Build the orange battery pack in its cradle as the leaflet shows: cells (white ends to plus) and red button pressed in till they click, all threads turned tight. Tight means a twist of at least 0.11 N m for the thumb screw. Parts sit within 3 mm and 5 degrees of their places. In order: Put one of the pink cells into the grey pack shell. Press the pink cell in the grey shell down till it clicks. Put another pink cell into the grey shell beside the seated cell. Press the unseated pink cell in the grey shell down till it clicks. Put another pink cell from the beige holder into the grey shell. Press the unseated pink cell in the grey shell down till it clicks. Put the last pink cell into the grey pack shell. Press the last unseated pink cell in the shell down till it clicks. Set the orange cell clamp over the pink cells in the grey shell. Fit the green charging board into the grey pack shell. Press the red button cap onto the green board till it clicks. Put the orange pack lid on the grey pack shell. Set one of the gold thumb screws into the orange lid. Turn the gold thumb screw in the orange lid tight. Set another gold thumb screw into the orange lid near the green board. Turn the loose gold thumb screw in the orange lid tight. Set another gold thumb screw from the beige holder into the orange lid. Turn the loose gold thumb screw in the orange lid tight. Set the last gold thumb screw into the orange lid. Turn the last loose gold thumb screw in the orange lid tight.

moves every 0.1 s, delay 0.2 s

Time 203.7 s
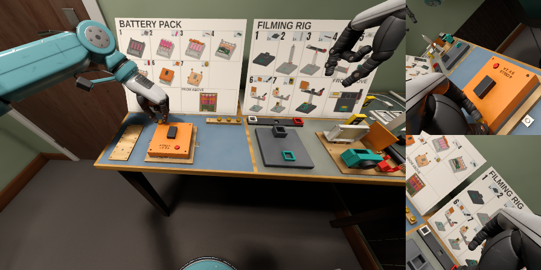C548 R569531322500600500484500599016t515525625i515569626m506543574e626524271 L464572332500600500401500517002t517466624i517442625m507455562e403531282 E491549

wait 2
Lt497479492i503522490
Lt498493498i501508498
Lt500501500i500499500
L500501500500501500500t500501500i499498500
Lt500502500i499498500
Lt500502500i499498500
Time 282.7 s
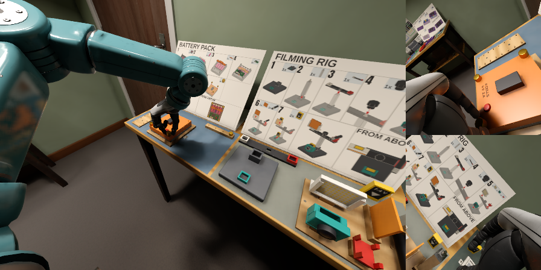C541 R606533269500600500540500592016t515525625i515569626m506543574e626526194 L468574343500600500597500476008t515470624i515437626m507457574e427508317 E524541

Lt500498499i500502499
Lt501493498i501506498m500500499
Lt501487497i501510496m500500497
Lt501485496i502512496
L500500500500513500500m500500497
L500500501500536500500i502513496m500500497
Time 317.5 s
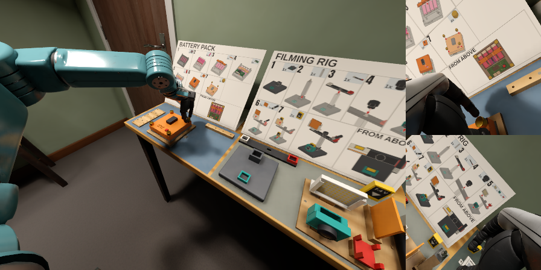C541 R606533269501600500540500592016t515525625i515569626m506543574e626526194 L484574364500600499477499403011t515471624i515434625m507456573e407520314 E524541

L500500500500444501500
L500500499500443501500
L500501499500443500500e552501507
L500501498500444500500e550498502
L500501498499444501500e550500499
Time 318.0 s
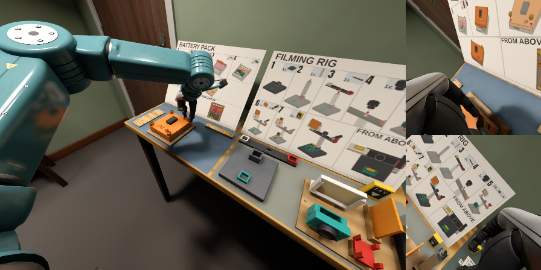C541 R606533269501600500540500592016t515525625i515569626m506543574e626526194 L483574364500600500563500422011t515471624i515434625m507456574e431515320 E524541

L501500499500444500500e548506499
L501500500500457500500t500497500i500504500
L500500499500480500500
Li500504500
L500500500t499502500i500505500
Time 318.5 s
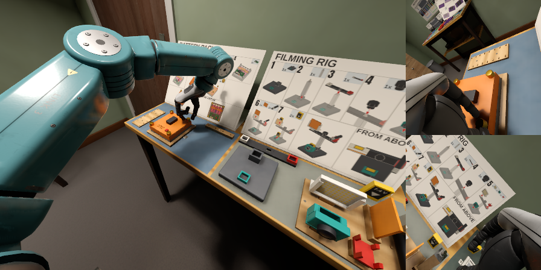C541 R606533269500600500540500592016t515525625i515569626m506543574e626526194 L483574364500600500600500507010t515471624i515435625m507456574e454516321 E524541

Lt500502500
Li501505500
Li501505500
Lt500497500i500503499
Lt500492498i501507497m500500498
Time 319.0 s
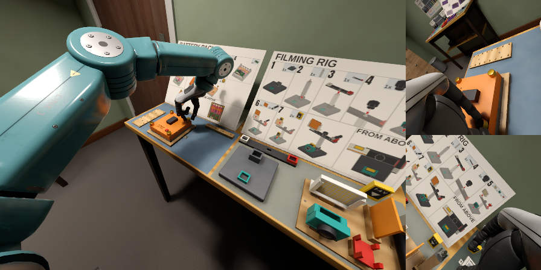C541 R606533269500600500540500592016t515525625i515569626m506543574e626527194 L483574364500600500599500511007t515471624i516442626m507456574e455517321 E524541

Lt501488497i502511495m500500497
Lt501489497i502512495
L500500500500504500500t501489497i502512496m500500497
L501500501500523500500m500500497
L501500501500544500500m500500497e473480497
L501500501500555500500m500500497
L500500501500557500500
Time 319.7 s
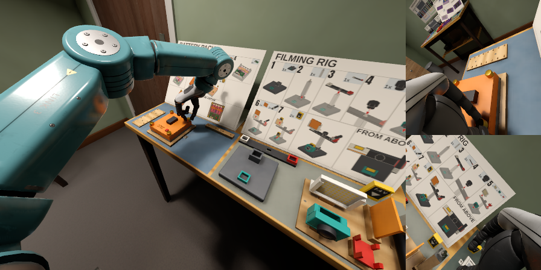C541 R606533269500600500540500592016t515525625i515569626m506543574e626526194 L483574364500600500600500498004t515468624i516443625m507456570e452516321 E524541

L501500500500558500500m500500497
L501500500500558500500e449497493
L501500500499557500500m500500497
L501500499499557500500e449509490
L501500499499557500500
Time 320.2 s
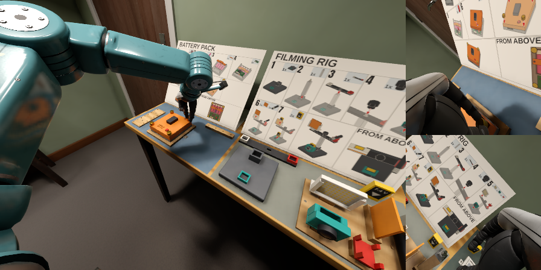C541 R606533269500600500540500592016t515525625i515569626m506543574e626526194 L484574364500600501558501419004t516468624i516443625m507456566e429509318 E524541

L500500499499557500500m500499499
L500501499499552499500e467516490
L500501499499547499500
L500500499499544499500
L500501500499543499500
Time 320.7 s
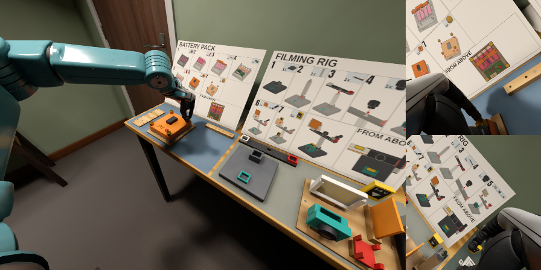C541 R606533269500600500540500592016t515525625i515569626m506543574e626526194 L484574364499600500452500412004t515468624i516442625m507455563e406516312 E524541

L500501499499543500500e503528509
L500501499499546500500e512533514
L500501499499551500500
L500501499500555500500
L500501499500557500500
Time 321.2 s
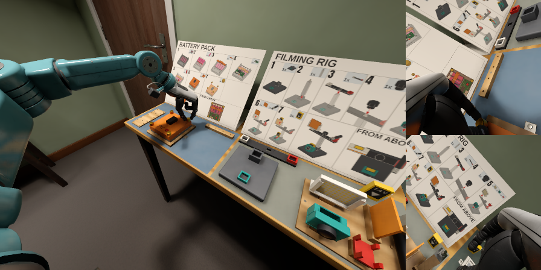C541 R606533269500600500540500592016t515525625i515569626m506543574e626526194 L484574364499600500406500465004t515468624i516442625m507455563e405528315 E524541

L499501499500558501500
L499501500500558501500e572497513
L499501499500543501500t500496499i501506498
L499500500t500501500i500499500
L499500500501499501500
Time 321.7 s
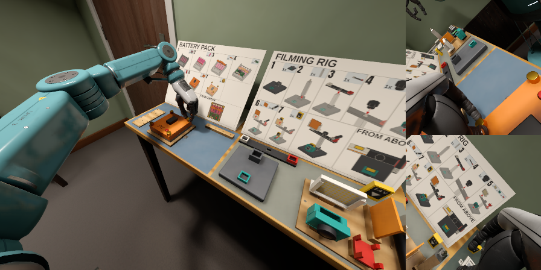C541 R606533269501600500540500592016t515525625i515569626m506543574e626526194 L484574364501600500427501568004t515468624i516442625m507455563e432533324 E524541

L499500500501489501500t500501500i500498500
L499500501500475501500t500502500i500498500
L500500501500458500500t500503500i499497500e448496492
L500499501500447500500i499497500
L499499500500444499500t501500500
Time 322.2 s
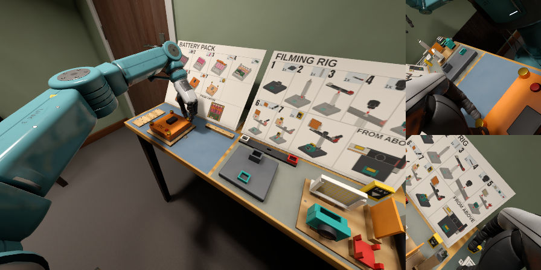C541 R606533269500600500540500592016t515525625i515569626m506543574e626526194 L484574363500600500431500572007t515470624i516440626m507455563e432532324 E524541

L500499501501445499500t500499500i500497500m500502503
L500499501501448499500i500497500m500501503e464485481
L500499500501451498500m499501507
L500499500501453498500m499499505
L500499500500454499500t500500501m500500504
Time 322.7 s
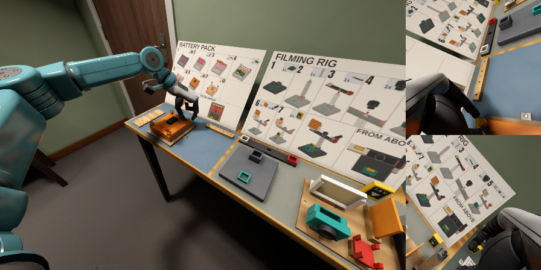C541 R606533269500600500540500592016t515525625i515569626m506543574e626527194 L484574364498600500402498479010t516471624i515436626m507456565e407528316 E524541

L501499500500454499500m500500502
L501500500500454499500m500500502
L500500500500452500500m500500502
L499500501500448500500m500500502e531484510
L500500501501444500500m500500502
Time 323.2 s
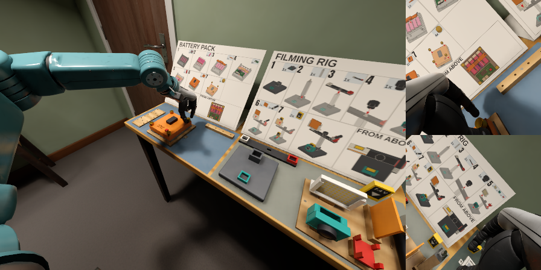C541 R606533269500600500540500592016t515525625i515569626m506543574e626526194 L484574364500600500450499413011t515471625i515434626m506456571e405521313 E524541

L500499501501443500500m500500502
L500500500500443501500e551489511
L500500499500444501500
L500500499500444501500
L500501499499443500500e549502503
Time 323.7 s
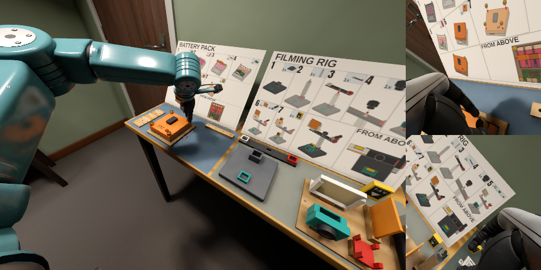C541 R606533269501600500540500592016t515525625i515569626m506543574e626526194 L484574364501600500545500410011t515471625i515434626m507457574e425515319 E524541

L500501499499443500500e549500499
L501500498500444500500e547502497
L501501499500455501500t500494500i500506500
hold
L500500500500495500500t500494500i501506500
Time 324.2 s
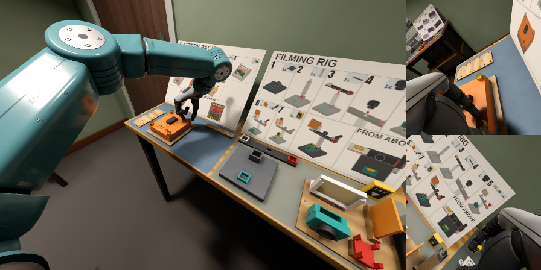C541 R606533269501600500540500592016t515525625i515569626m506543574e626526194 L483574364500600500600500492011t515471625i515434626m507457574e451515321 E524541

Lt500499500i501506500
Lt500496499i501503499
Lt500491497i501507497m500500499
Lt501486496i502511496m500500497
L500500500500503500500t501484495i502513495
L499500500500521500500t501485495m500500497
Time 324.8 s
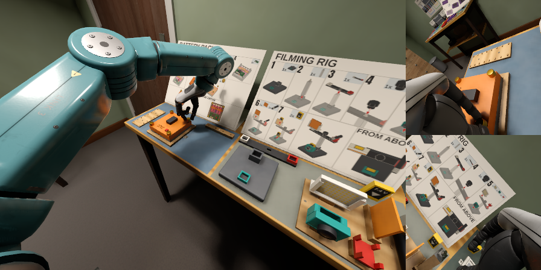C541 R606533269500600500540500592016t515525625i515569626m506543574e626526194 L484574364500600500599500511004t516467625i516441626m507456574e455517321 E524541

L499500500500543500500m500500497
L499500500500555500500m500500497e460480497
L500500500500557500500m500500497
L500500500500557500500e453489494
L500500501500558500500m500500497
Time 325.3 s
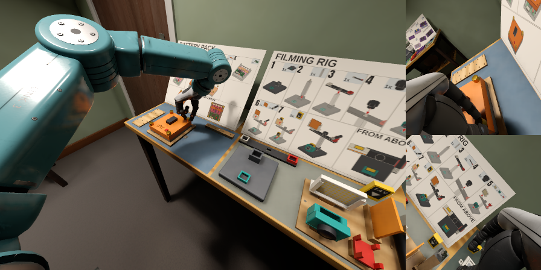C541 R606533269500600500540500592016t515525625i515569626m506543574e626526194 L484574364500600500596500471002t516466625i516441625m507456570e445512320 E524541

L500500501500558500500e446502491
L500500500499558500500
L500500500499558500500m500500497
L500500500500557499500e455518488
L501500500500553499500
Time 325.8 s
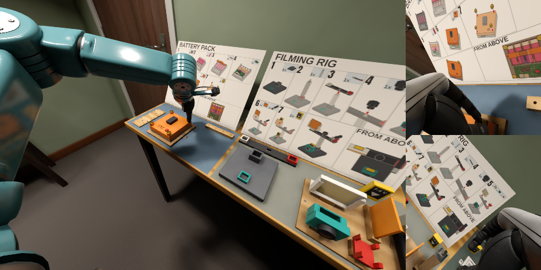C541 R606534269500600500540500592016t515525625i515569626m506543574e626527194 L484574364499600500513500401002t516466624i516441625m507456566e419511316 E524541

L501500500500548499500t501487496m500499499
L500500501500545499500
L500500501500544499500
L501500501500543500500e503525508
L501500500500546500500e512529513
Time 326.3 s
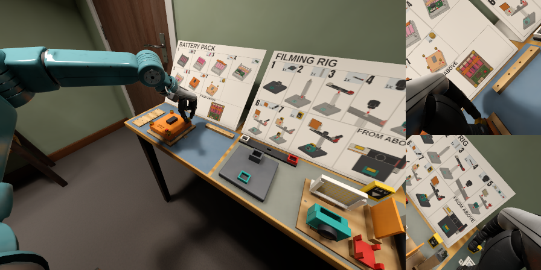C541 R606533269500600500540500592016t515525625i515569626m506543574e626526194 L484574364500600500434500425002t516466624i516441625m507456563e403520312 E524541

L500501500500551500500
L500501499500555500500
L500500499500557500500
L500500499500558501500
L500501499500558501500e572498515
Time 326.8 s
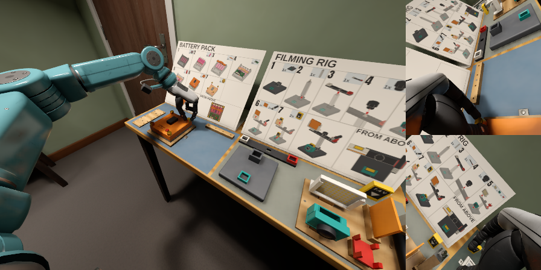C541 R606534269500600500540500592016t515525625i515569626m506543574e626527194 L484574364500600500401500510003t516466625i516441625m507455563e412532319 E524541

L500500499500545501500t501493498i501507498
L501500499t500499500i500499500
L500500499500501502500t500501500
L500500499500491502500i500498500
L500500500501477501500t500501499i500497500
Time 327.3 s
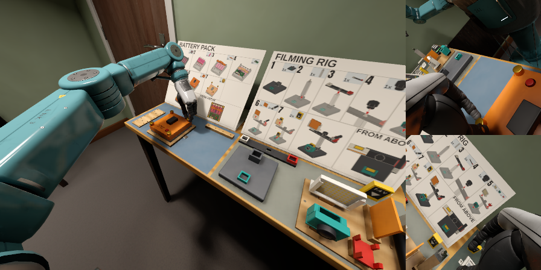C541 R606534269500600500540500592016t515525625i515569626m506543574e626527194 L484574364501600500439501579004t517468625i516441625m507455563e439533325 E524541

L500500501501460501500t500501499i500496500e445498491
L499499501500448500500t500503499
L499499500500444500500e442494482
L499499500500445499500t500502500m500501504
L500500500501448499500i499499500m500502507
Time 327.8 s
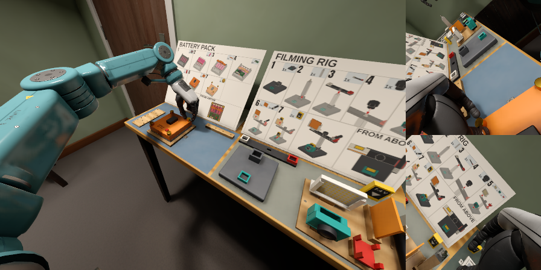C541 R606533269500600500540500592016t515525625i515569626m506543574e626526194 L484574364499600500408499538009t516470624i516436625m507455563e420532322 E524541

L500500501501450499500t499500500m500502508e474487484
L500499500501453499500m500500505
L500499500500455499500m499499504
L500500500500454499500m499500502
L500500500500452499500m500500502
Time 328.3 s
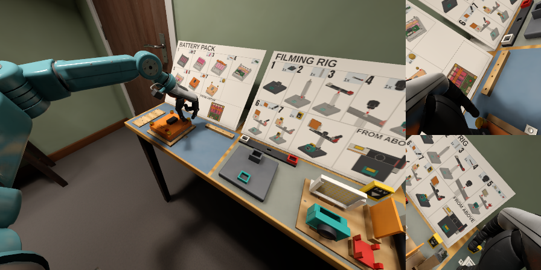C541 R606533269500600500540500592016t515525625i515569626m506543574e626526194 L484574364499600500410499456011t515472624i515435625m507457570e403526313 E524541

L500499500501450500500m500500502
L500500501500447500500
L500500501500444500500
L499500501500443500500
L499500500500443501500e552487511
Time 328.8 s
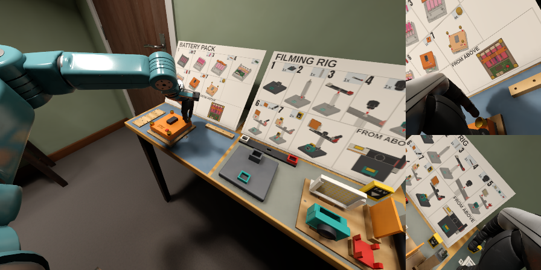C541 R606533269500600500540500592016t515525625i515569626m506543574e626527194 L484574364500600500485500401011t515472624i515435625m506457574e410521316 E524541

L500500499500443501500
L500500499500444501500e554492505
L500501499499444501500e552492500
L500500499500443501500e552494497
L501500499500444500500
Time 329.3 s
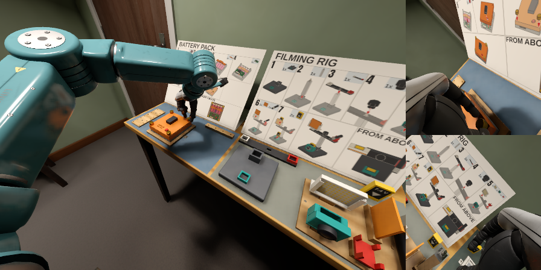C541 R606533269500600500540500592016t515525625i515569626m506543574e626526194 L483574364501600500576500435011t515472624i515435625m506457574e435516321 E524541

L501500499500455500500t500496500i500504500e533511499
L500501499500477500500
Lt500496500i500504500
L500500500500501500500t500497500i500505500
Lt500501500
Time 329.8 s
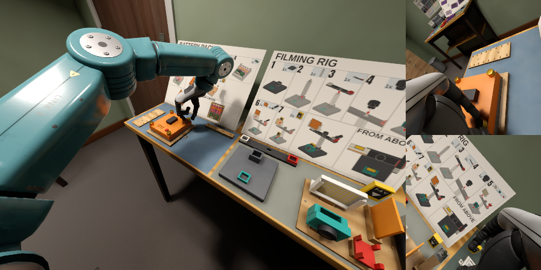C541 R606533269500600500540500592016t515525625i515569626m506543574e626526194 L484574364500600500599500512007t515470624i515437625m506457574e454517321 E524541

Li501505500
Lt500497499i500503499
L500500500500503500500t501492498i501507497m500500498
L500500501500521500500t501487496i502511495m500500497
L500500501500543500500t501487497i502512496
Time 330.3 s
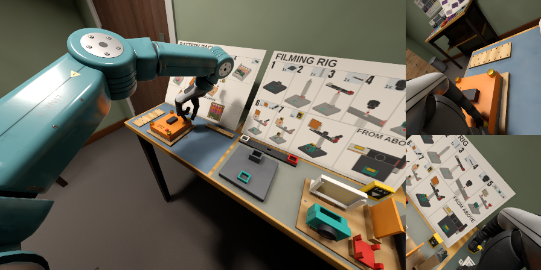C541 R606533269500600500540500592016t515525625i515569626m506543574e626526194 L484574364500600500599500511005t515470624i516441626m506457574e455517321 E524541

L500499500500555500500m500500497e461481497
L500499501500557500500m500500497
L500500501500557500500m500500497
L500500500500557500500m500500497e449497493
L500500500499557500500
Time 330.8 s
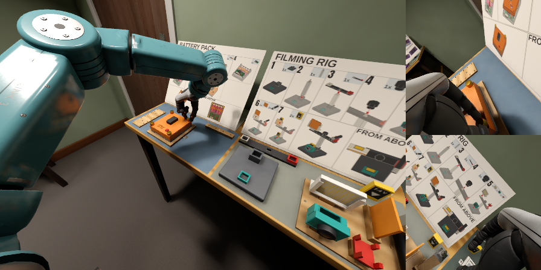C541 R606533269500600500540500592016t515525625i515569626m506543574e626527194 L484574364500600500582500442003t515467624i516442625m506456570e440511320 E524541

L500500500499557500500m500500497e447508489
L500500500499557500500
L501500499500557499500m500500497
L501500500500553499500e467517490
L500500500499548499500
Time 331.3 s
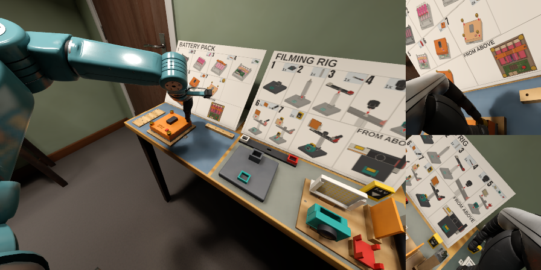C541 R606533269500600500540500592016t515525625i515569626m506543574e626526194 L484574364499600500491500400003t516467624i516442625m506456566e414514315 E524541

L500500500499544500500i502512495m500499498
L500500500500543500500
L501500500500543500500e502524507
L500500499500546500500e511531513
L500500499500551500500
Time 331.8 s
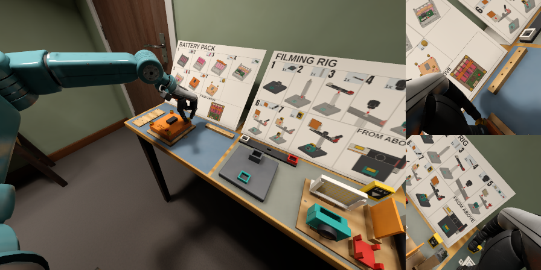C541 R606533269500600500540500592016t515525625i515569626m506543574e626526194 L484574364499600500418499442003t515467624i516442625m507455563e403522312 E524541

L500500499500555500500
L500500499500557500500
L500500499500558500500
L500500499500558500500e570497514
L500500499500545501500t500495498i501506498
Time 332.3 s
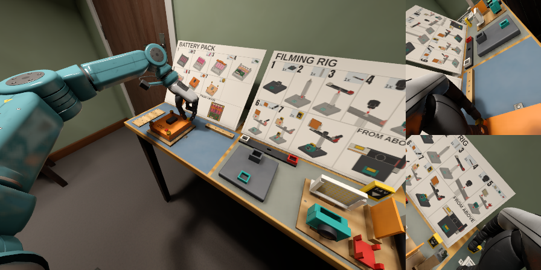C541 R606533269501600500540500592016t515525625i515569626m506543574e626526194 L484574364500600500405500530003t515467624i516441625m507455563e417533321 E524541

L500499499t500499500i500499500
L499499500500501501500t500501500
L499499500501490501500i500497500
L500500501501477501500t500501500
L500499501501460501500t500502500i499497500e448497492
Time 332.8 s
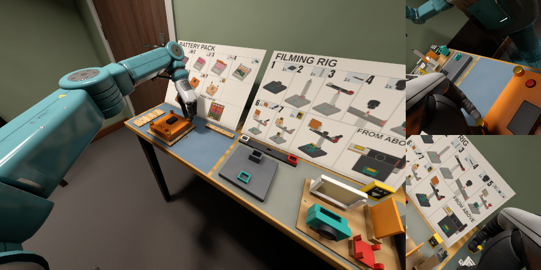C541 R606533269501600500540500592016t515525625i515569626m506543574e626526194 L484574363501600499438501578006t515469625i516441625m507455563e438532325 E524541

L499499501500448500500
L499499500500444499500i500498500m500500501
L499500501500445499500i500498500m500501505e451492480
L500500501501447499500m500501504
L500500500501450499500m500501507
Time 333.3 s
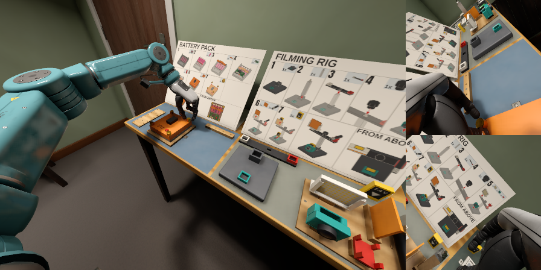C541 R606533269500600500540500592016t515525625i515569626m506543574e626527194 L484574364499600500404499529010t515471625i515437625m507455563e414532320 E524541

L500500500501453499500i499499501m500500505
L500500500500455499500
L500499500500454499500m500499503
L500499500500452499500m500500502
L500499501501450500500m500500502
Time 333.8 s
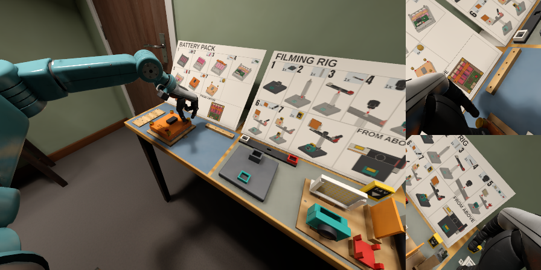C541 R606533269500600500540500592016t515525625i515569626m506543574e626526194 L484574364499600500423499436011t515471625i515434626m507457571e403526313 E524541

L500500501501447500500m499500502
L500500501500444500500
L500500500500443500500e547486513
L500500499500443501500m500500501
L499500499500444501500e552493509
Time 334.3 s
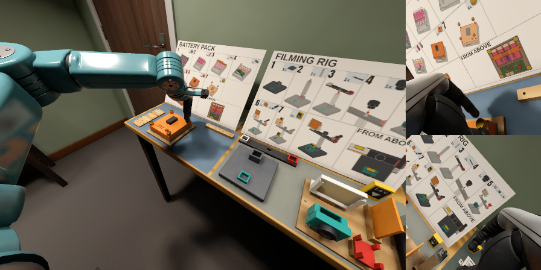C541 R606533269501600500540500592016t515525625i515569626m506543574e626526194 L484574364500600500505500400011t515471625i515434626m506456574e414520318 E524541

L499502499499444501500e553493505
L500501499499443501500e554490500
L501499499500443501500e552492496
L500500499500444501500e546502496
L500500499500455500500t500494500i501508500e534506497
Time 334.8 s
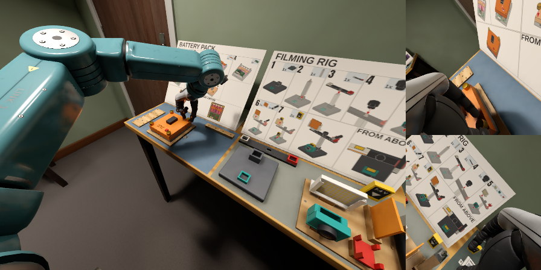C541 R606533269501600500540500592016t515525625i515569626m506543574e626526194 L483574364500600499588500452011t515471625i515434626m506457574e441515321 E524541

L501500499500478500500
Li501508500
Lt501499499i501505499
Lt500494498i501508497m500500499
Lt501488496i502512495m500500497
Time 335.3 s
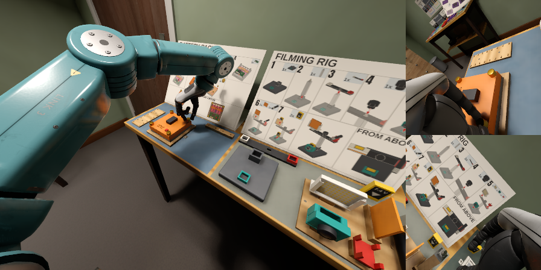C541 R606533269500600500540500592016t515525625i515569626m506543574e626526194 L484574364500600500599500511005t515468625i515441627m506456574e455516320 E524541

Lt501485495i502514494
L500500500i502514495m500500497
Lm500500497
L500500501501510500500t501487496m500500497
L500500501500532500500m500500497
L500500501500550500500e465480497
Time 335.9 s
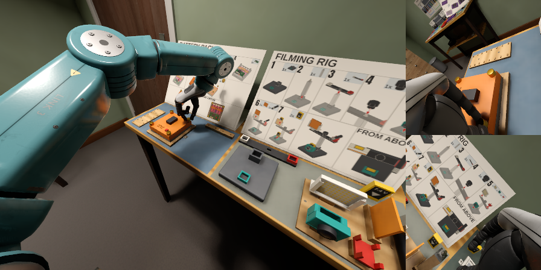C541 R606533269500600500540500592016t515525625i515569626m506543574e626526194 L483574364500600500600500509003t515467624i516442626m506456570e455516320 E524541

L500500501500557500500m500500497
L500500501500557500500
L500500500500557500500e451493494
L500500500500557500500m500500497
L500500500499558500500e447506491
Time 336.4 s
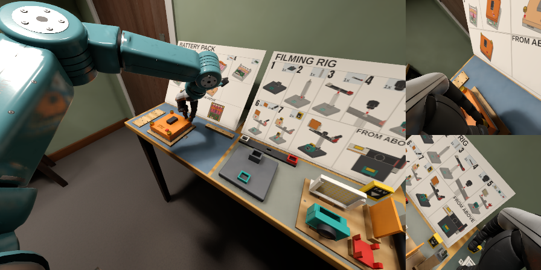C541 R606533269500600500540500592016t515525625i515569626m506543574e626527194 L484574364499600500568501427003t515467624i516442626m506456566e438510319 E524541

L501500500499558500500
L501501499499557500500t501486496m500499498e453516489
L500501499499554499500
L500500500499550499500
L500501500500546499500e483516496
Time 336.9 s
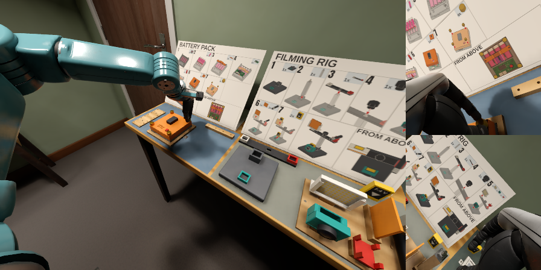C541 R606533269500600500540500592016t515525625i515569626m506543574e626527194 L484574364499600500471500404003t515467624i516442626m506455563e412513314 E524541

L500501500500544500500
L500500500500543500500e498527506
L500500500500544500500e506534512
L500501500500548500500e517533516
L500501499500553500500
